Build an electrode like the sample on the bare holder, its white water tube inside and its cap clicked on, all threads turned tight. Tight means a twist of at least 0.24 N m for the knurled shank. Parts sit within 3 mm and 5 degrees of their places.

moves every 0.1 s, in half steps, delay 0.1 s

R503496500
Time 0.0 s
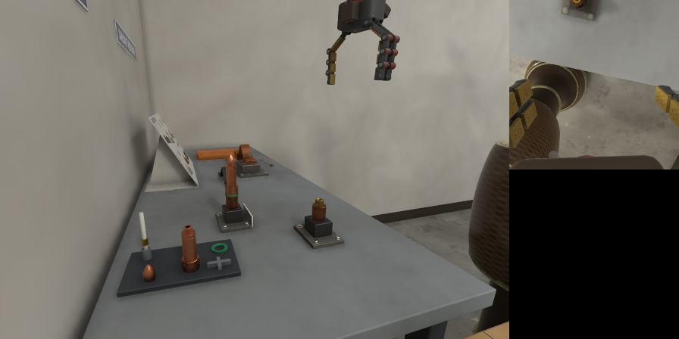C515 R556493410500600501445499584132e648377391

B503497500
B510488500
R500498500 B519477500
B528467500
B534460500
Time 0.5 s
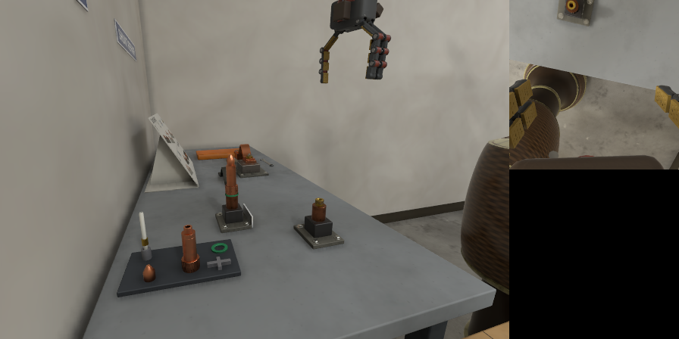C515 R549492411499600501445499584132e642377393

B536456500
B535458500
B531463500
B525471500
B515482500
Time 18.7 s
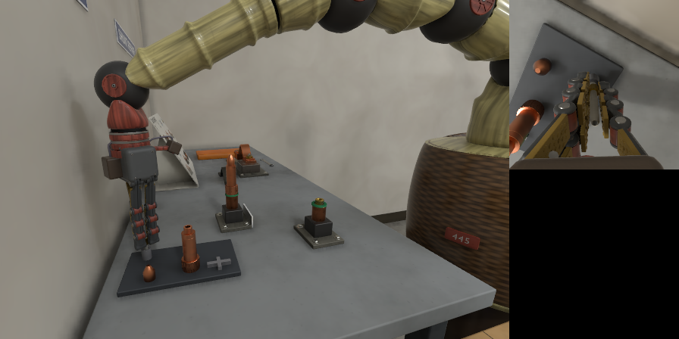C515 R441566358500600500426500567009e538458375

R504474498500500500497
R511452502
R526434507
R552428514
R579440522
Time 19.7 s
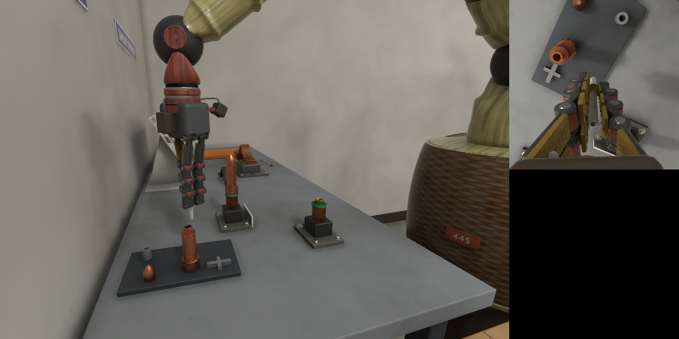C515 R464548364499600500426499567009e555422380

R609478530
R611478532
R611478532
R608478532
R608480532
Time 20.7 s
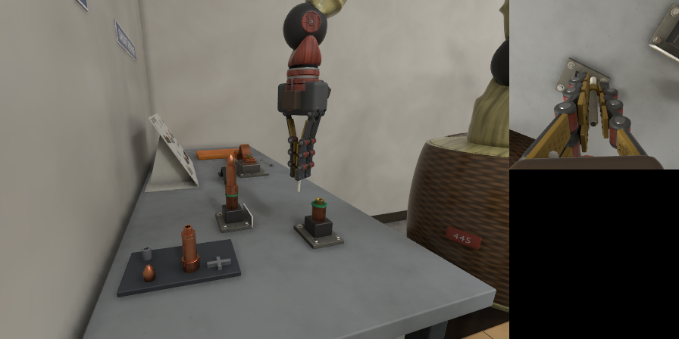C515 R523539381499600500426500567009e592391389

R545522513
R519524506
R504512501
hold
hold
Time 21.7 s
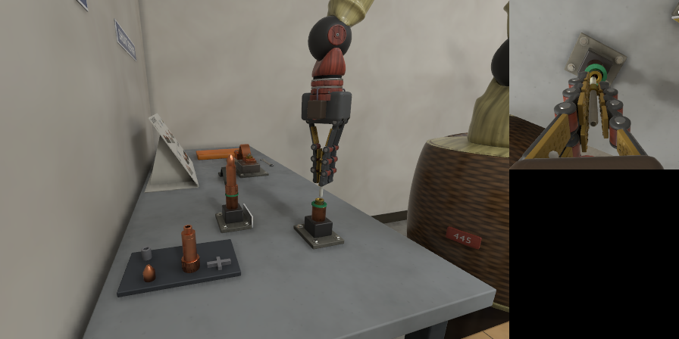C515 R533543384500600500426500567009e595390390

hold
hold
hold
R503498500503500500500
R501502501504500498500
R500506500504500498500
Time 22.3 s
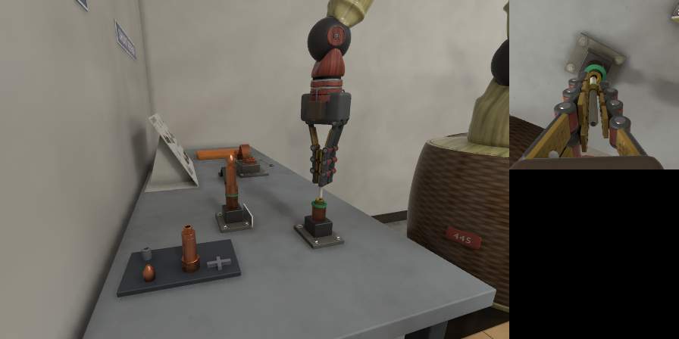C515 R533544384500600501426500567009e595390390

R501508501
R503508500
R504508501
R503508500
R503508500
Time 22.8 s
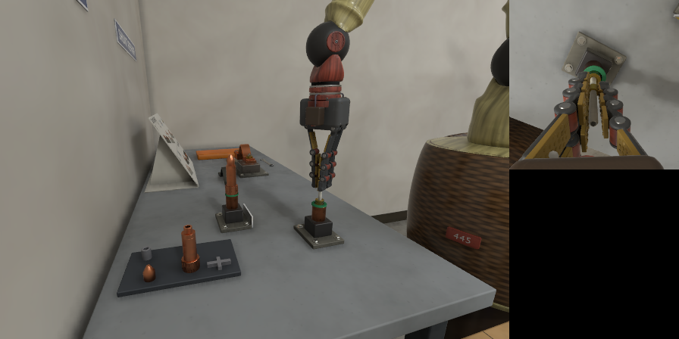C515 R533547384501600503426499567009e592392389

R503510500
R503510500
R503508500
R503508500
R503508500
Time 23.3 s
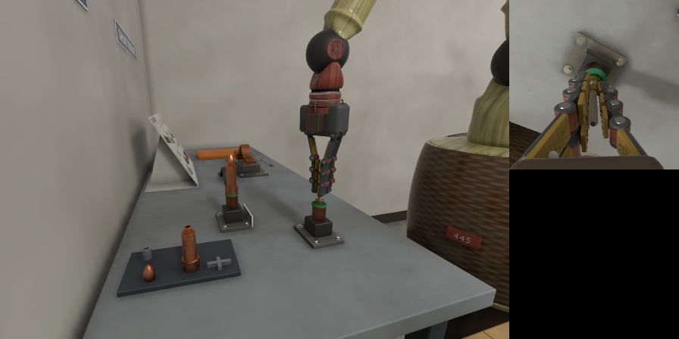C515 R533549384501600503426499567009e590393389

R501508501
R501508501
R503508500
R503506500
hold
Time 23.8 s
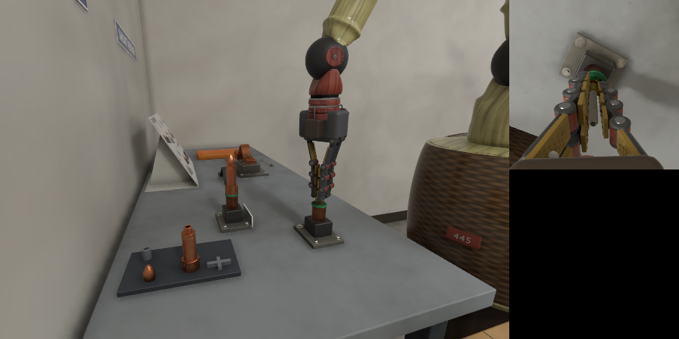C515 R533553384501600502426499567009e588395389

hold
R503496500
hold
hold
R503498500
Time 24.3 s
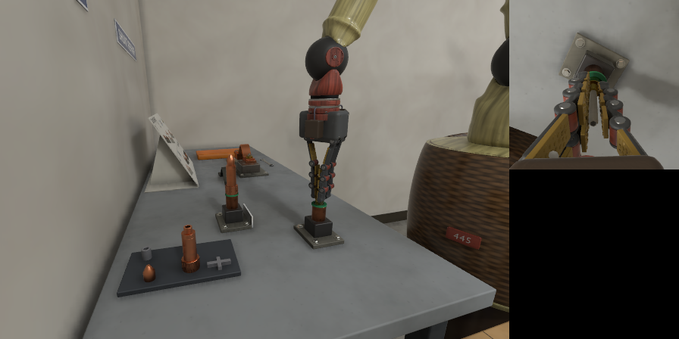C515 R533553384501600502426499567009e588395389

R503498500500500500535
hold
hold
hold
hold
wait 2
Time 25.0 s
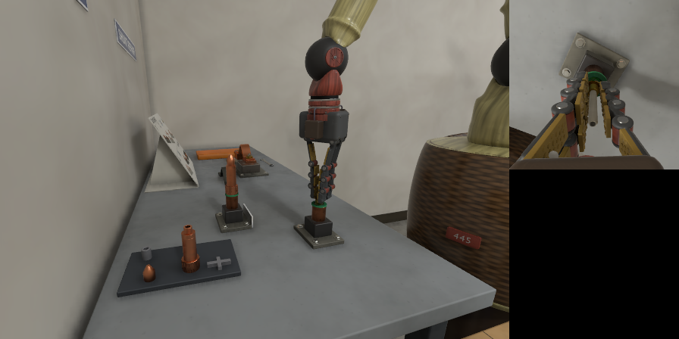C515 R533553384502600503426499567016e588395389

hold
hold
hold
hold
R503488500
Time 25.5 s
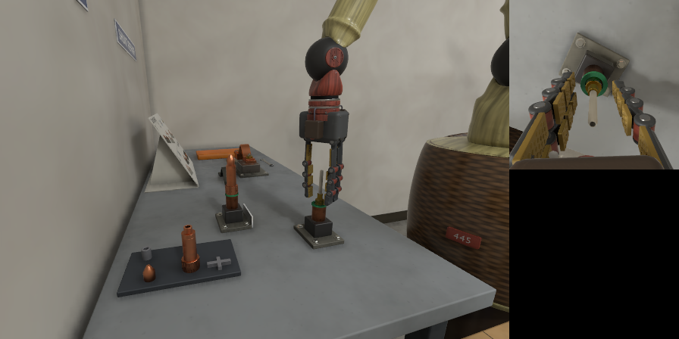C515 R533553384502600503426499567044e588395389

R503476500
R503454500
R503432500
R499410499
R494398495500496500500
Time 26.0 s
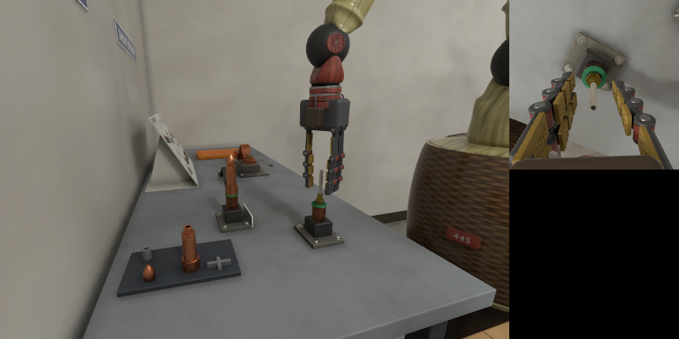C515 R533545384501600503426499567044e594391389

R472406483500492500500
R444428469499488499500
R422462458499484499500
R409490452499484499500
R409514452499484499500
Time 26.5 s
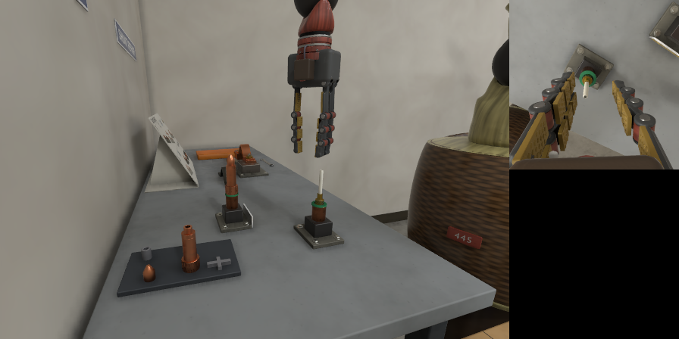C515 R523525379501600502420499561044e599386388

R411526453499482501500
R415534454497480503500
R417534455497482503500
R415536454497482503500
R414538453497482503500
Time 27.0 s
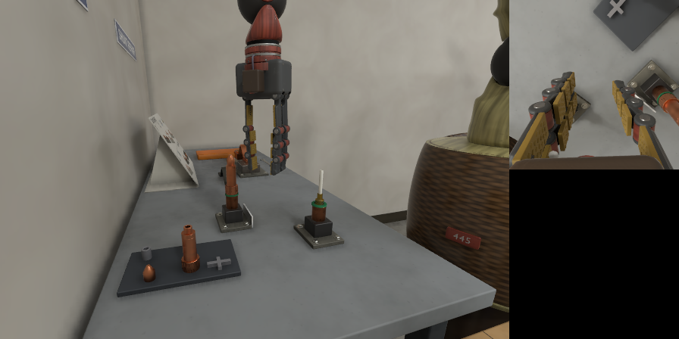C515 R501531368502600502413501549044e579398382

R414538453497484503500
R415538454497484503500
R421536457499484504500
R428532460499488504500
R444524467499492504500
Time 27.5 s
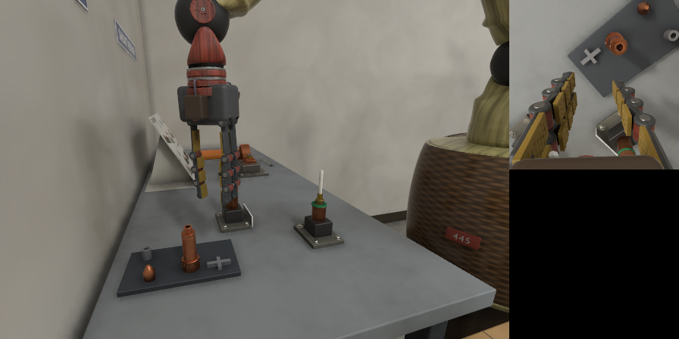C515 R478541356502600501406501535044e561415375

R462516477497494503500
R479506487499496501500
hold
hold
hold
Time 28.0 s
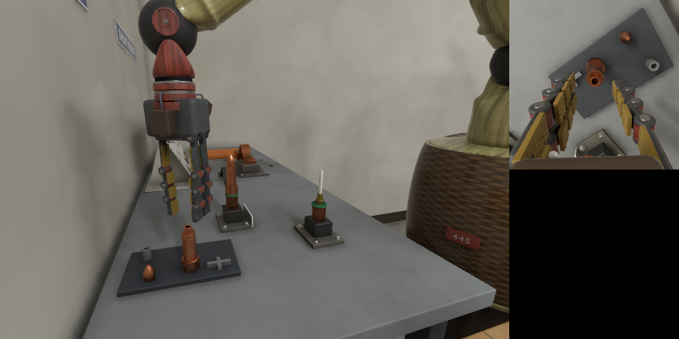C515 R466547350501600500404501529044e555424372

R503500500
R500510500
R500524500
R501544501
R503558500
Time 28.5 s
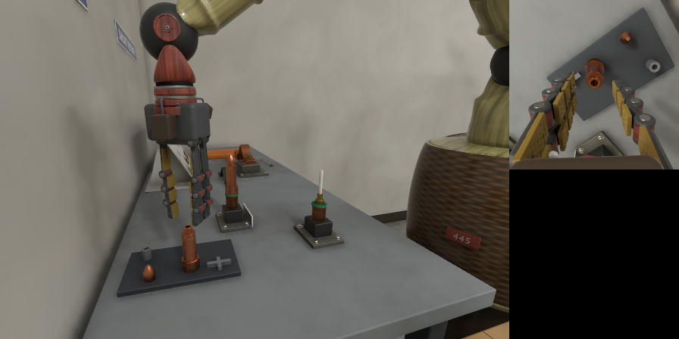C515 R466549350501600500404501529044e554426372

R504560501
R503552500
R503536500
R504524501
R503508500
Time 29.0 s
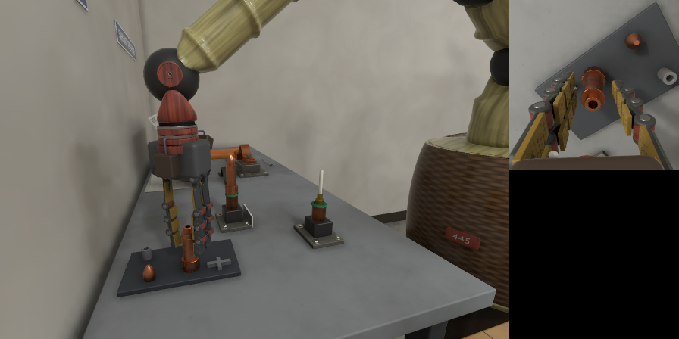C515 R466564350501600500404501529044e550434371

hold
hold
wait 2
R503498500500500500460
R503498500500500500460
R503496500501500501460
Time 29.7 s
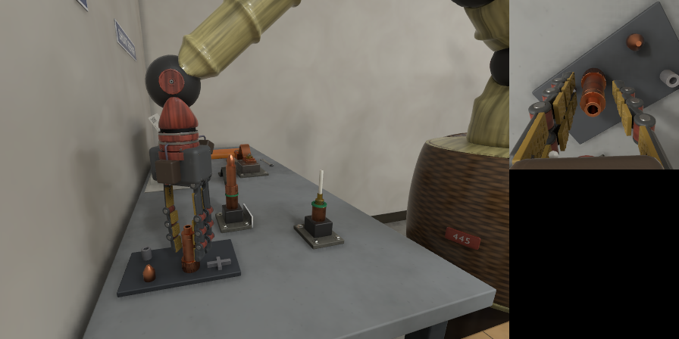C515 R466566350500600500404500529044e549435371

hold
R506496500499500501462
hold
R503496500500500500500
hold
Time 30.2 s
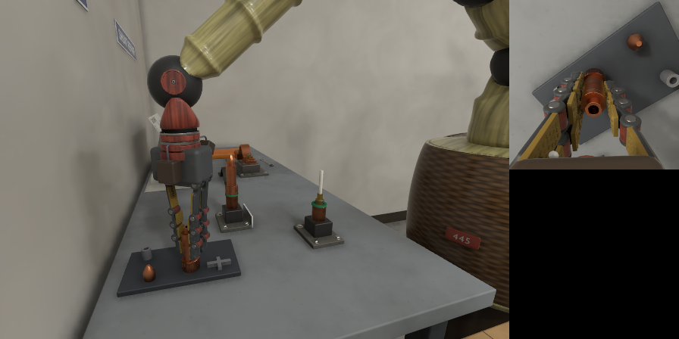C515 R466566350500600500404500529024e550435371

R503494500
R503480500
R506462502500498500500
R512434505500486500500
R525414511500470500500
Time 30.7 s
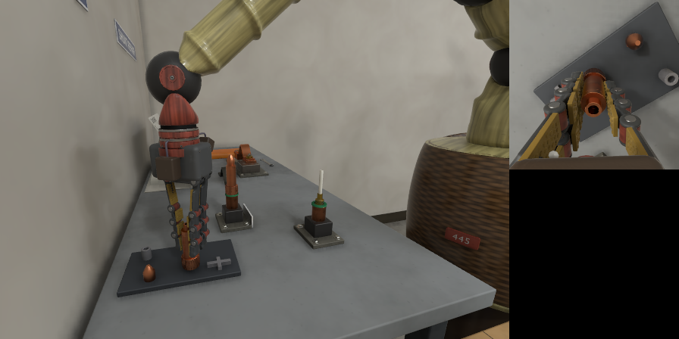C515 R466564350500600500404500529023e551433371

R542402519500456500500
R558406528500446500500
R573416535500440500500
R583428542501436499500
R589442544500432497500
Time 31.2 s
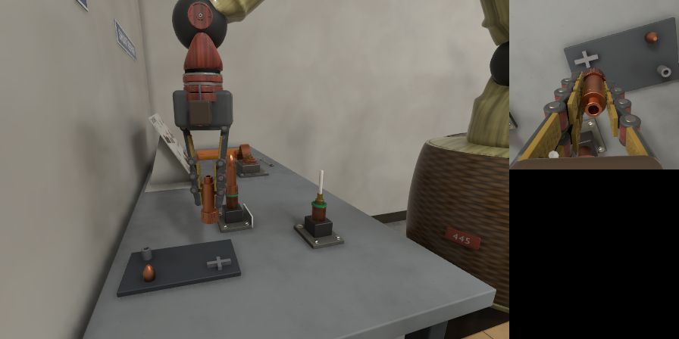C515 R477542356499600500401499489023e564413376

R593450545500430497500
R595456547501430499500
R596456548501430499500
R598458549501432499500
R598460549501432499500
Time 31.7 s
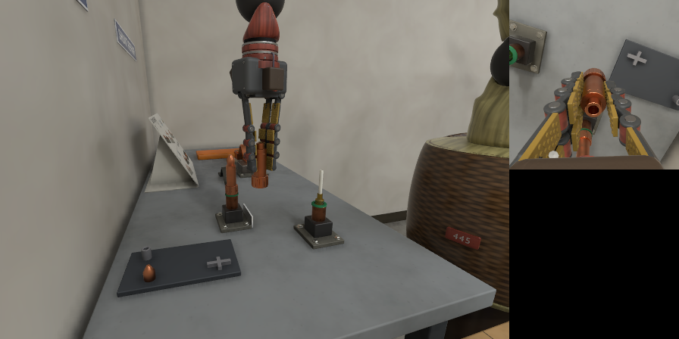C515 R501529368499600500425499433023e583395383

R599464551501436499500
R599466548500440497500
R593476545500448497500
R582490540501456499500
R556508528501472499500
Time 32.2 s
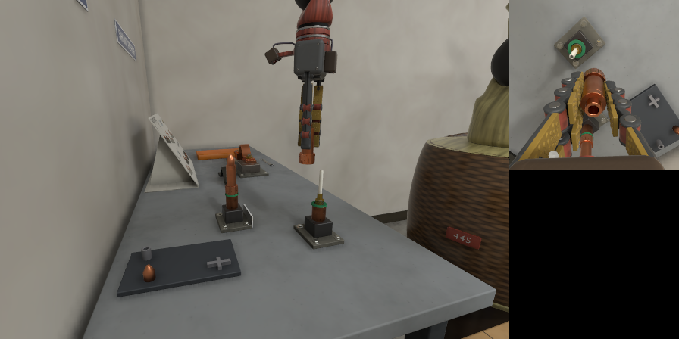C515 R526522380499600499471499404023e605383390

R528518514501486499500
R509516505
hold
hold
hold
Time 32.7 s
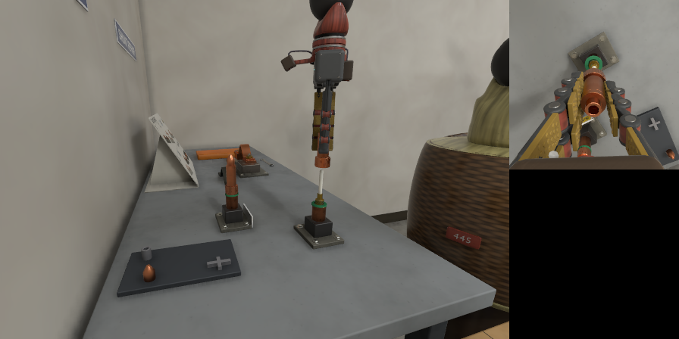C515 R533525384500600500485500401023e608383391

hold
hold
R499510499
R497526500
R499544501
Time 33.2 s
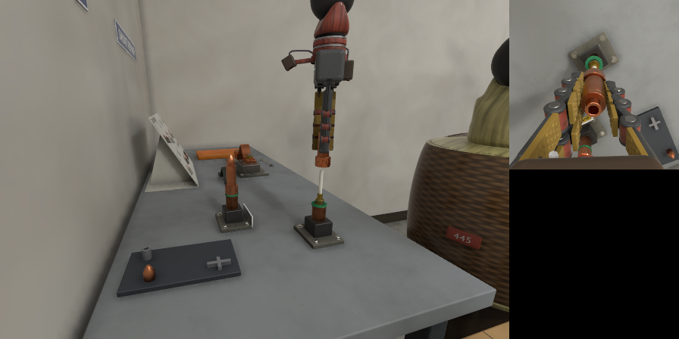C515 R533526384500600500484500401023e607383391

R501554501
R504560501
R504554501
R503540500
R503528500
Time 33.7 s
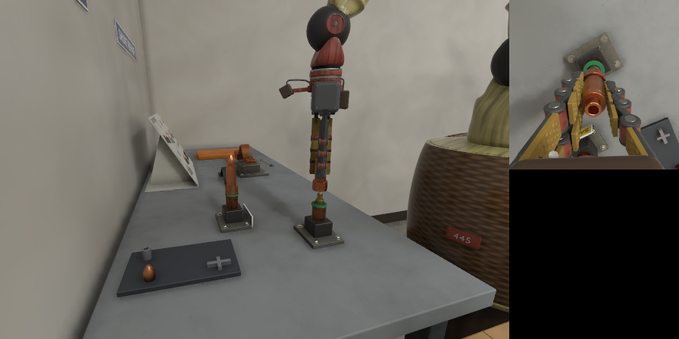C515 R533540384500600500484500401023e597389391

R503518500
R503514500
R503506500
hold
hold
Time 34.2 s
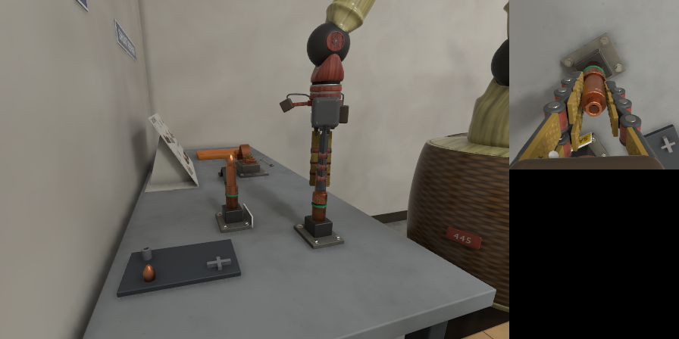C515 R533546384500600500484500401024e594392390

R501498501500504500500
R501498501500532500500
R501498501500564500500
R501498501500584500500
R501498501500588500500
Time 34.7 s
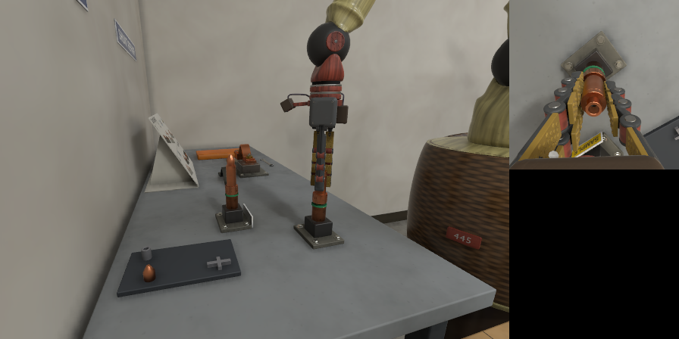C515 R533546384500600500470500405023e594392390

R501498501501588499500
R501498501501588499500
R501498501500590500500
R501498501501590501500
R500498500500588500500
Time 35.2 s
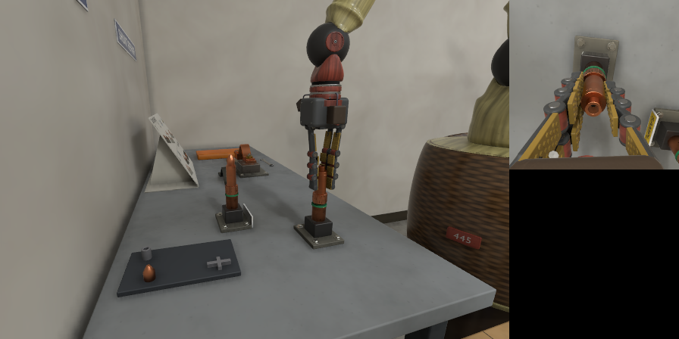C515 R533546384500600500408500462023e593392390

R500498500500588500500
R500498500500588500500
R500496500500588500500
R499496499500588500500
R499498499500588500500
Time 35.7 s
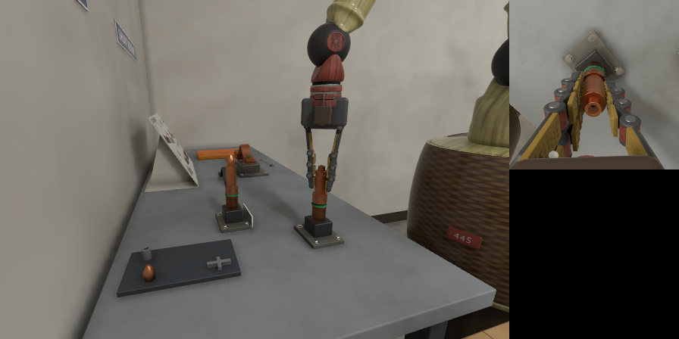C515 R533546384500600500408500539023e593392390

R499498499500588500500
R499496499500590500500
R497496500500590500500
R497496500500588503500
R497496500500588503500
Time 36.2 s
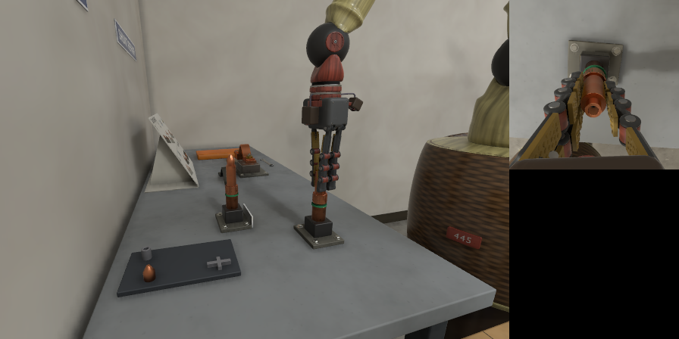C515 R533546384501600500464500593023e593392390

R497496500500588503500
R497496500501588501500
R497498500501588501500
R497496500501588501500
R497496503501590501500
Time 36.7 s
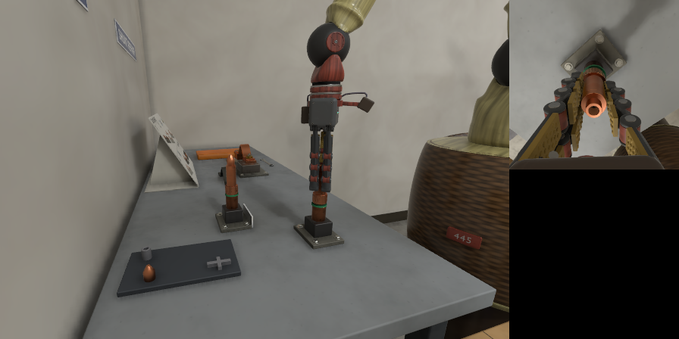C515 R533546384501600500541500591023e593392390

R497496503501590501500
R497496503501588501500
R497498503501588501500
R497496503501588501500
R497496503501588501500
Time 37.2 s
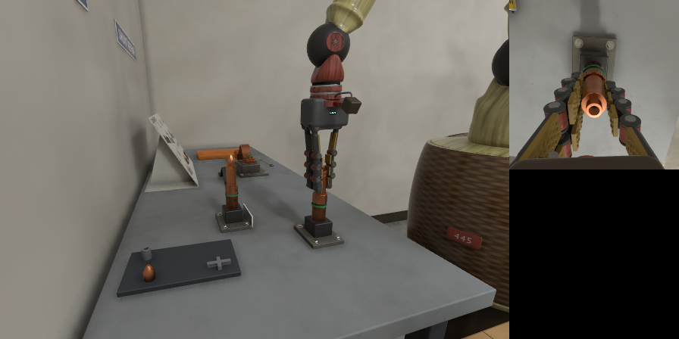C515 R533546384501600500594499533023e593392390

R497498503501588501500
R497498503501588501500
R499496504501588501500
R499496504501588501500
R499498504501590501500
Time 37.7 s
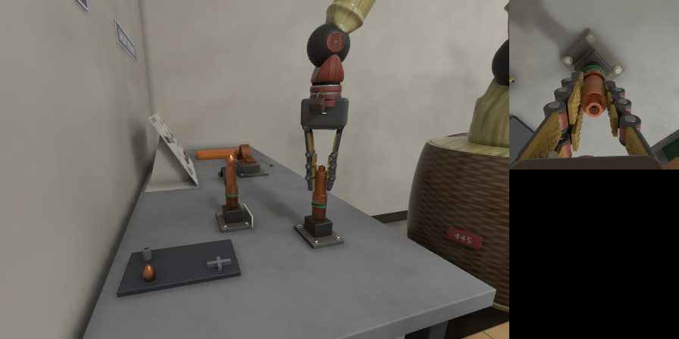C515 R533546384500600500590500456023e593392390

R500498503501590501500
R500498503501588501500
R500496503501568501500
R500496503501536501500
hold
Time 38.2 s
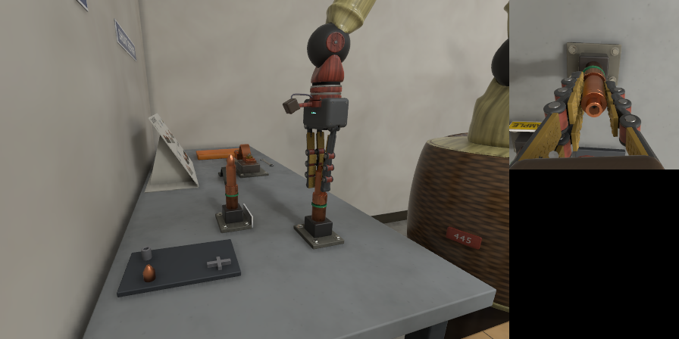C515 R533546384500600500535500407023e593392390

hold
R501496501500500500500
hold
hold
hold
R501496501500498500517
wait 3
